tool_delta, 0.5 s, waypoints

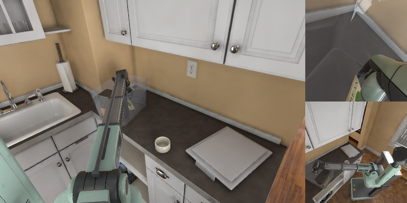R -229 688 1159, -17 94 -30, 45 34 82, 42, tips 15 7 124, 15 83 125, 6 45 63, -10 43 56. Camera 766, -2 52 85, 100 4 0

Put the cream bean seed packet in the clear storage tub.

R499498492500500500503t500498500i500502500m500500500r500500500
